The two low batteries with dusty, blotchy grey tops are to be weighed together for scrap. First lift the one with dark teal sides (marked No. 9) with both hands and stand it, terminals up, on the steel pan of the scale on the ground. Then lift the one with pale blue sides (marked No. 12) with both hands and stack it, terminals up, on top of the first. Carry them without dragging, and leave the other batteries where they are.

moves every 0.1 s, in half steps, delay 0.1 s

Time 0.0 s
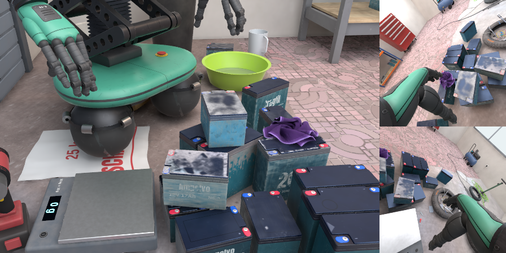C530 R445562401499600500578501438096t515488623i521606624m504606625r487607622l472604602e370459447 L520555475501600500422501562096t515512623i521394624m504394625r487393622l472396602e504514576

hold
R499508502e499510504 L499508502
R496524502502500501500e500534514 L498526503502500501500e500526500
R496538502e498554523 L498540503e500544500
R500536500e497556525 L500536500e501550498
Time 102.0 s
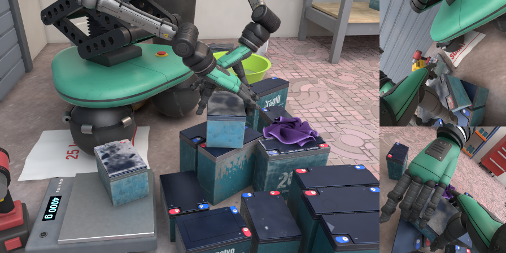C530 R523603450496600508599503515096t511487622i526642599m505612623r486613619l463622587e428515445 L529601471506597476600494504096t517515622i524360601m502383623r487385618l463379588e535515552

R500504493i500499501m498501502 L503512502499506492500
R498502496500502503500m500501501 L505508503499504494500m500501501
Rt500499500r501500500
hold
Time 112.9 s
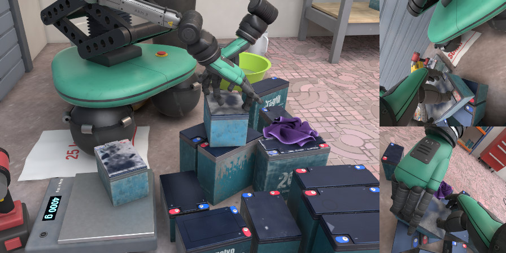C530 R524597448493599508599506510053t518541623i523620617m505597626r487599623l463622587e427514445 L529596470510596473599490499053t525461624i524390623m504397626r487392621l463379588e537514555

Ri500501500 Lt499497499i498492496m500491499r500494498
Lt497512501i499494497m501487497
Lt497517501i500494497m501484496
Lt495537503i501494497m502486496
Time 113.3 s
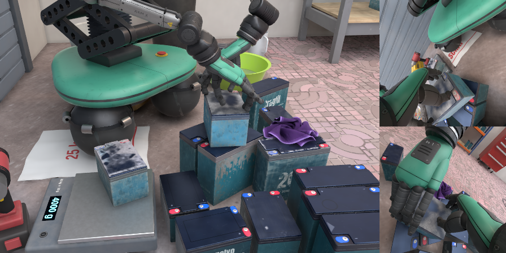C530 R524597448494599508599506510052t518543622i523622617m505598626r487599623l463622587e427514445 L530597471509596473600490500062t523464624i523386621m504388625r487387620l463379588e537515555

Lt494538500m500498500r500499500
Lt494538496i501494496m499504502
Lt495532490i501494496m499507503
Lt499513496i501494496m500504501
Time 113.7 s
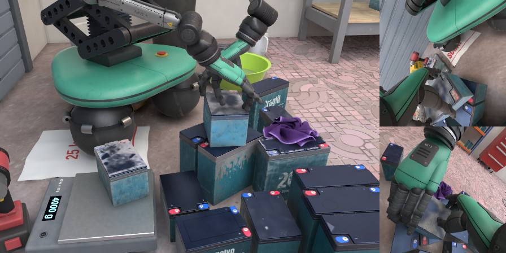C530 R524597448494599508599506510052t518543622i523621617m505597626r487599623l463622587e427514445 L530597471511596474599489500096t516508624i524380618m504384624r487386619l463379588e537515555

Lt501501500i500494496m500504501
Lt502493503i500494496m500506501
Li500494496m500507501
Lm500509502
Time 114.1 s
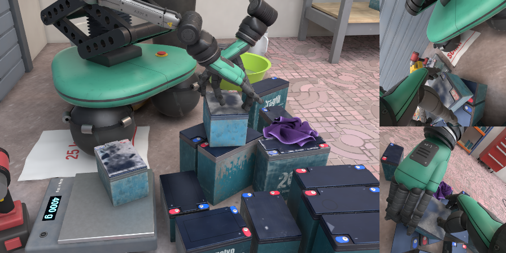C530 R524597448493599508599506510051t518543622i523621617m505596626r487599623l463622587e427514445 L529597471511596474599489499096t516514623i524376615m504385624r487386619l463379588e537515555

Li501495496m500510502
Lt500499500i501495496
Rt499483502i501506496m500511499r500510498 Li501495496m501509503
Rt498477503i502506496m500516498 Li500495496m501506503
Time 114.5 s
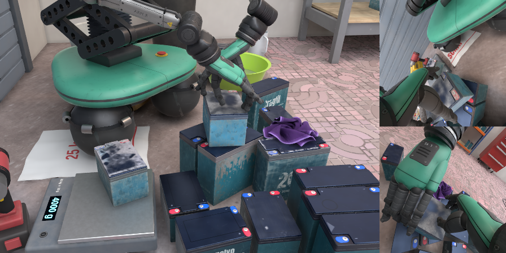C530 R524597448493599508599506510052t518542622i523621617m505596626r487599623l463622587e427514445 L529597471510596474599489499096t517512623i525371611m503390625r487386619l463379588e537515555

Rt496463503m501516498 Li500495495m502501502
Rt495469501i501505496m501514497r500503499 Li500495495m502498501
R500498500500500500500t496476499i501505495m500506499 Li501495495m502494499
R500498500t497482497m499501501 Lm502492497
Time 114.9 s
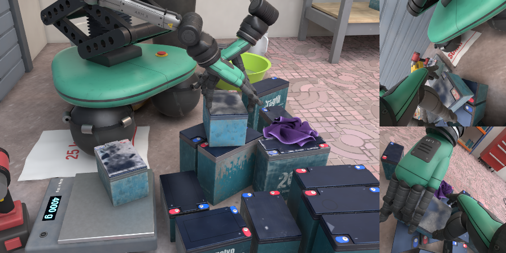C530 R524598448492599508599507510096t513504626i525627613m506615623r487609621l463622587e427514445 L530596471510596473599490500096t517511623i525367608m504390626r487386619l463379588e537515555

Ri501506496m498497502 Li501495495m501490496
Rt499493498m499497501 Li500495495m501490495
Ri500505495 Li500495495m499497498
Ri500505495 Li500495495m499504501
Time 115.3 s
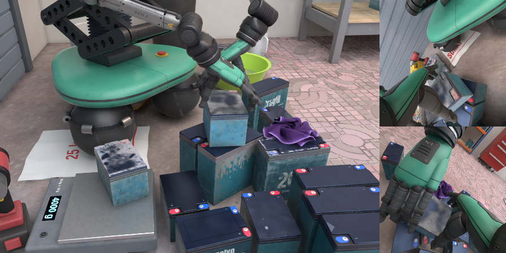C530 R524598448493599508599507510096t511490623i526632609m504613625r487610621l463622587e427514445 L530597471510596474599489500096t517511623i526363604m505379622r487386619l463379588e537515555

Ri500507493 Li501496495m499507503
Ri501507493
Lm500504501
R502500501500496500500 L497500500500498500500i500497496m499506502
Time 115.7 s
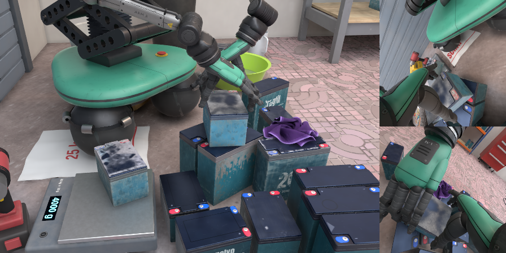C530 R524598448493599508599507510096t511489623i526638603m504613624r487610621l463622587e427514445 L530597471511596474599489500096t517511623i526360601m504384624r487386619l463379588e537515555

R505500506497488500500 L490500503501490498500m499508502
R509502509496480499500 L487502505502484497500m499509503
R506510509496478499500 L488512504502482497500
R501518506497482500500 L493520503502486497500m500504501
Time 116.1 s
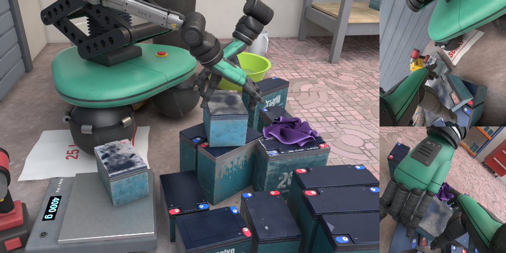C530 R525598449492600505598507518096t511489623i526640600m504613624r487610621l463622587e429514444 L528597471513596475599488505096t517511623i526360601m504389625r487386619l463379588e536516557

R497524505499488502500 L499526502501490498500m501500500
R496524502 L500526503m502497499
R496520499 L503522502m502494498
R496512499 L504514501m502493497
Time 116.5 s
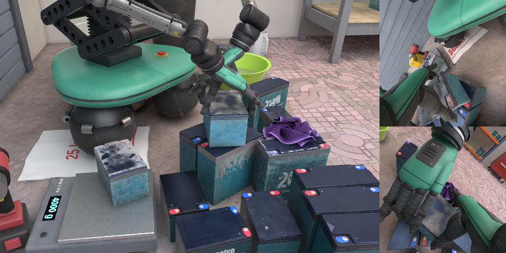C530 R524603450491600503596508527096t511489623i526640600m504613624r487610621l463622587e432514444 L528603472516596478598487513096t517511623i526360601m505388625r487386619l463379588e534517557

R494504501 L506504499m500497499
Lm499501500
Lm498503501
R500500500 Lm499503501
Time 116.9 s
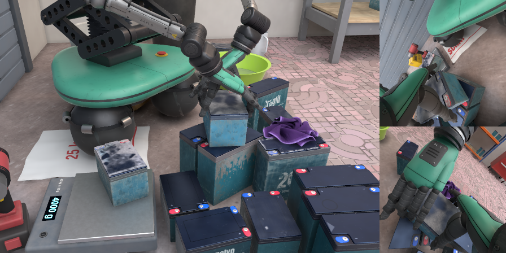C530 R524604450491600503596508527096t511489623i526640600m504613624r487610621l463622587e432514444 L528604472516596477598487513096t517511623i526360601m504385624r487385619l463379588e534516556

Lr501501500
Lm500503502r501502500
Lt501494501m500501501r500501500
Lt502486503m499500500
Lt503473505m500499500
Lt503467503
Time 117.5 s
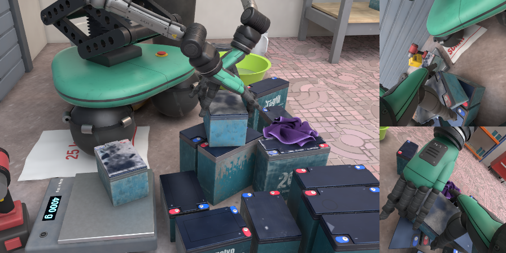C530 R523604450491600503596508527096t511489623i526640600m504613624r487610621l463622587e432514444 L528604472516596477598487513096t518506624i526360601m504386624r487386619l463379588e534516556

L500500500t504462499m500503500
Lt502461498m500507501r500504502
Lt502461496m500510502r501509504
Lt504462495m501515504r502512505
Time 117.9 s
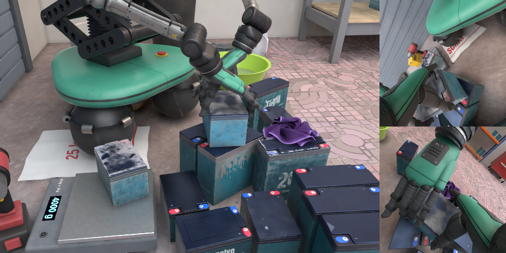C530 R524604450491600503596508527096t511489623i526640600m504613624r487610621l463622587e432514444 L530604472516596477598486513096t520489626i526360601m503379622r486380616l463379588e534516556

Lt504462495r502513506
Lt503464495m502518505r503514506
Lt501465496
hold
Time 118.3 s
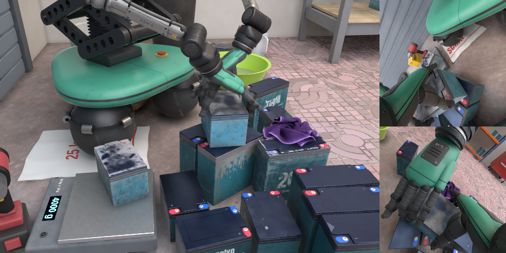C530 R524604450491600503596508527096t511489623i526640600m504613624r487610621l463622587e432514444 L529604472517596477598486513096t523486626i526360601m502378621r485378616l463379588e534516555

hold
Lm502514504r503513505
Lm502516505
Lr503514506
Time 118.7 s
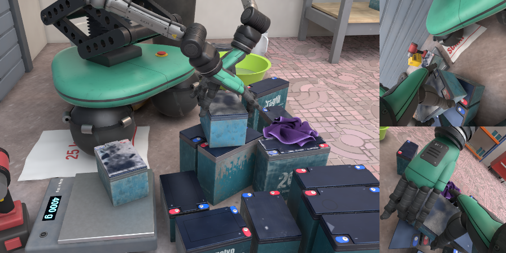C530 R523604450491600503596508527096t511489623i526640600m504613624r487610621l463622587e432514444 L529604472517596477598486513096t524485626i526360601m502377621r485378616l463379588e534516555

Lt500468496m502518506r503515507
hold
Lr503516507
Lm503519506
